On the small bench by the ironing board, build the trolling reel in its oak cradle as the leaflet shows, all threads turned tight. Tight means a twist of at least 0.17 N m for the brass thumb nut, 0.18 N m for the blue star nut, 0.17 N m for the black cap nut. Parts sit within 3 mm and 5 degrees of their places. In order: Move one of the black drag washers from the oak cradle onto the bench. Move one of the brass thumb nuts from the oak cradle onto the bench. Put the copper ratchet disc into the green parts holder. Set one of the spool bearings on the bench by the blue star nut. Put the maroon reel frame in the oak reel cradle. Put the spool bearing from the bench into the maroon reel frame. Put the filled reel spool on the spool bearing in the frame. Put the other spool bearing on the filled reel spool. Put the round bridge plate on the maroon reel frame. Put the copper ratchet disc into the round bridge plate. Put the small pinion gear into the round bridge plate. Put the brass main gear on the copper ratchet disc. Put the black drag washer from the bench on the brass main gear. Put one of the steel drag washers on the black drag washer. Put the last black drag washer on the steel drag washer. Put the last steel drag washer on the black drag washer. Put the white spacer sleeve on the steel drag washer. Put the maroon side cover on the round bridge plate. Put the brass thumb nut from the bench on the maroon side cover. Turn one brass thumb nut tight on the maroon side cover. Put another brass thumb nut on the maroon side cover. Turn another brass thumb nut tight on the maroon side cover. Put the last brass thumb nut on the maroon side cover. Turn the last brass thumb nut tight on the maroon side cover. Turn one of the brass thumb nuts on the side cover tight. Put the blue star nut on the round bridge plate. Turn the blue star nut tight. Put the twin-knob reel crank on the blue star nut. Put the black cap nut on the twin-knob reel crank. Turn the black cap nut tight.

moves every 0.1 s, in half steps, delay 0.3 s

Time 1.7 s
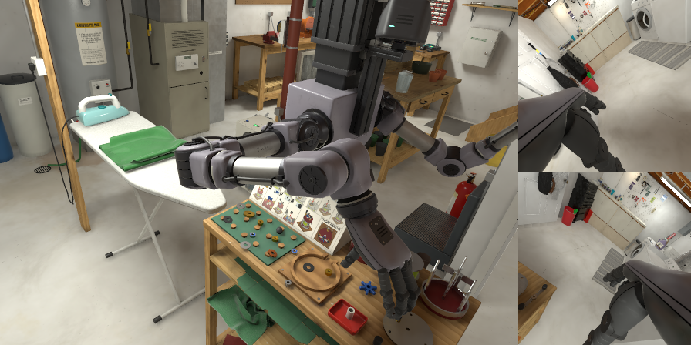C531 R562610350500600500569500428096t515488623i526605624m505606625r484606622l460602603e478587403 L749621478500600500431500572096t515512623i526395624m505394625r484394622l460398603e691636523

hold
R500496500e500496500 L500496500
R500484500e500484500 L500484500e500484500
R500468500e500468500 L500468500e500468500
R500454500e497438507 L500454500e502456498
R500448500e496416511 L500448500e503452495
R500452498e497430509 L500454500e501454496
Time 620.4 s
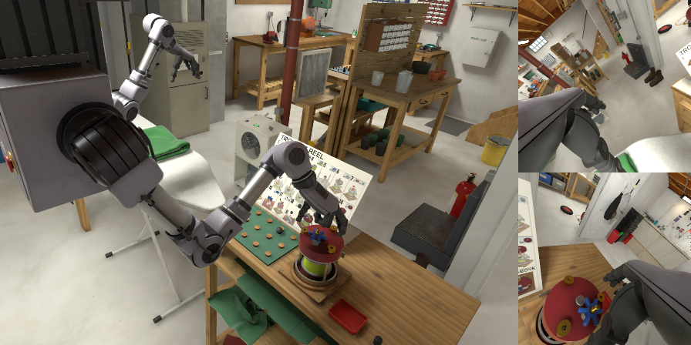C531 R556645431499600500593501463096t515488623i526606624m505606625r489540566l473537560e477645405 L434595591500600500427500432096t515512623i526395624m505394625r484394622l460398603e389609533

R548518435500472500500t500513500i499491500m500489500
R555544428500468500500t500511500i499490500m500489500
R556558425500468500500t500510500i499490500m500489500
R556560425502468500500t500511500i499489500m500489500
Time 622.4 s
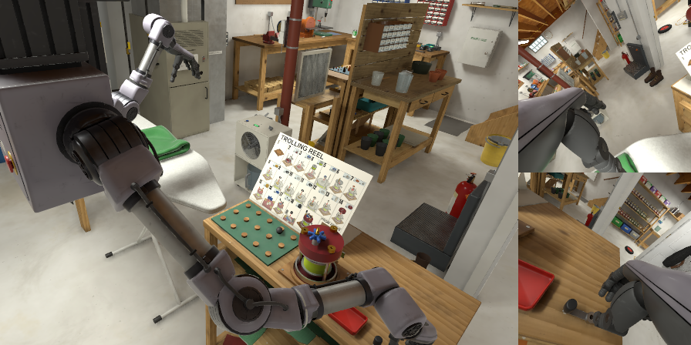C531 R602685371499600501585500553027t515526624i522568625m505568625r489540567l473537560e504622344 L434595591500600500427500432096t515512623i526395624m505394625r484394622l460398603e389609533

hold
hold
hold
R498516498
R497534496
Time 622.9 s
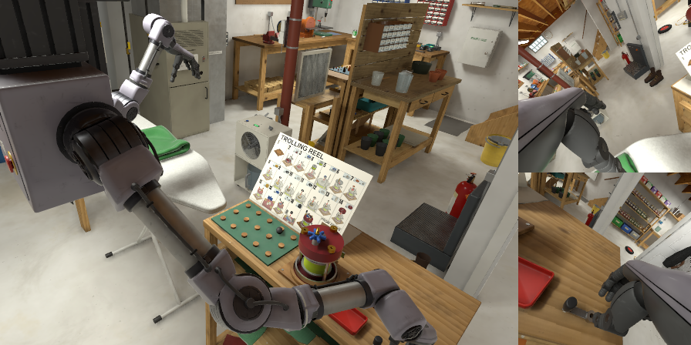C531 R602686371500600500585500553027t515526624i522568625m505568625r489540566l473538560e504622345 L434595591500600500427500432096t515512623i526395624m505394625r484394622l460398603e389609533

R497546494
R499544494
R499534496
R498524500
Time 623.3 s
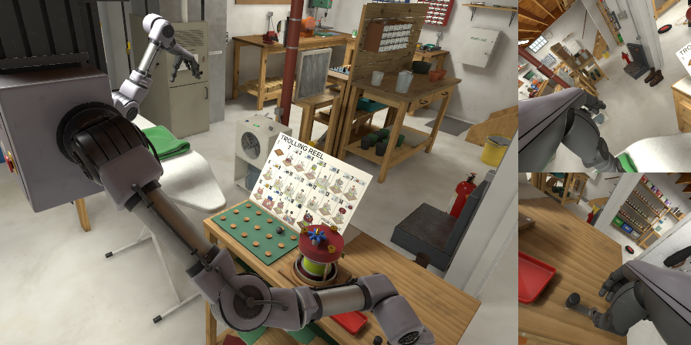C531 R602690370500600500585500553027t515526624i522568625m505568625r489540566l473538560e504623347 L434595591500600500427500432096t515512623i526395624m505394625r484394622l460398603e389609533

R500512500
hold
hold
Rt500501500i500499500m500499500
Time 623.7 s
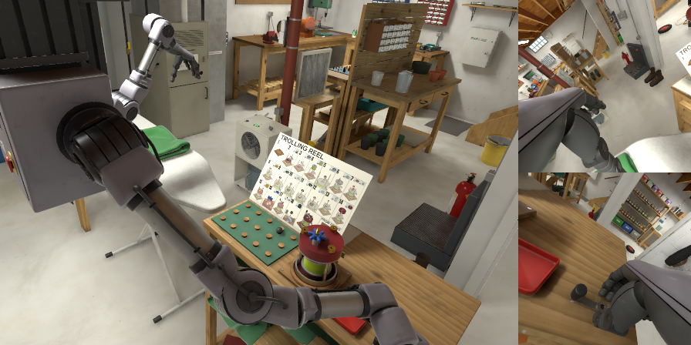C531 R602697370500600500585500553027t515526624i522568625m505568625r489540566l473538560e505625352 L434595591500600500427500432096t515512623i526395624m505394625r484394622l460398603e389609533

Rt500504500i500496500m500495500
hold
Rt500504500i500496500m500495500
Rt500504500i500495500m500495500
Rm500495500
Rt500504500i500495500m500495500
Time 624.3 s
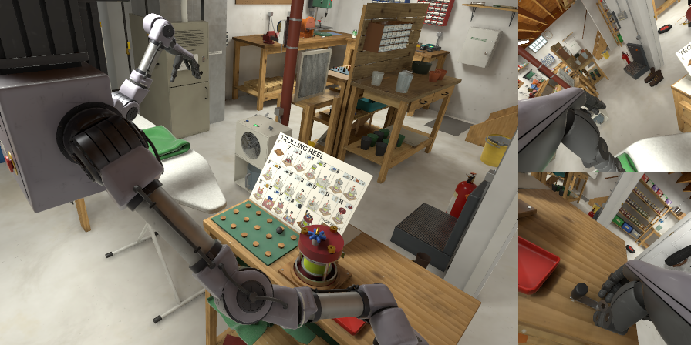C531 R602697370500600500585500553021t515529624i522565625m505564625r489540566l473538560e505625352 L434595591500600500427500432096t515512623i526395624m505394625r484394622l460398603e389609533

Rt500499500i500495500m500500499
Ri500495500m500501500
Rt500502500i500499500m500498500
Rt501512497i500497498m500494498r500500499l500500499
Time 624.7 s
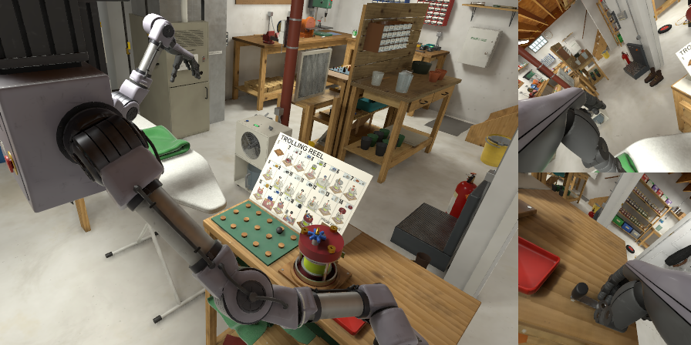C531 R602697370500600500585500553014t515531625i522560625m505560626r489540566l473538560e505625352 L434595591500600500427500432096t515512623i526395624m505394625r484394622l460398603e389609533

Rt502518495i500495498m500491497r500500497l500500497
Rt501515496m500493497
Rt501515495i499493498m500492497r500500497
Rt501515495m500492496r500500497l500500498
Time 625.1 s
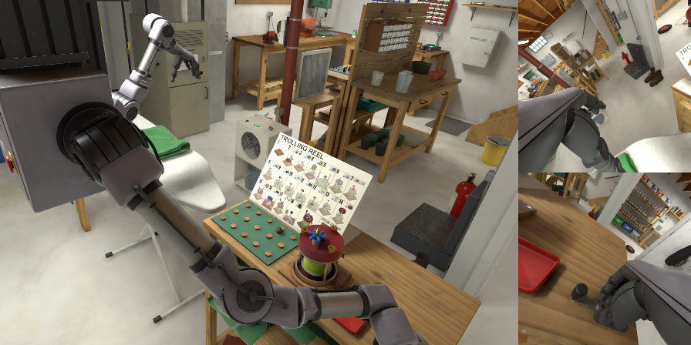C531 R602697370500600500585500553013t515531625i521558625m505560626r489540566l473538560e505625352 L434595591500600500427500432096t515512623i526395624m505394625r484394622l460398603e389609533

Rm500491496l500500498
Rt501516495r500500497l500500498
R500498500i499492497r500501497l500500498
R502480500t501517494l500501498
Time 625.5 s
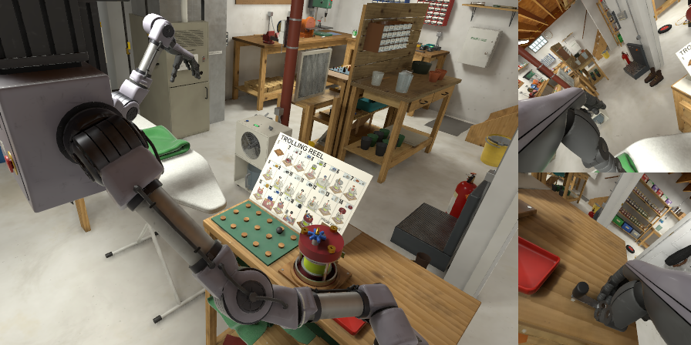C531 R602697370500600500585500553011t515533624i521558625m505560626r489540562l473538556e505625352 L434595591500600500427500432096t515512623i526395624m505394625r484394622l460398603e389609533

R500460500r500501498l500501498
R489440508t502518494m500490496r500501498l500501498
R471428519t502519493m500490495l500501498
R449430535500498500500t502520492i499491496m500489494r500501499
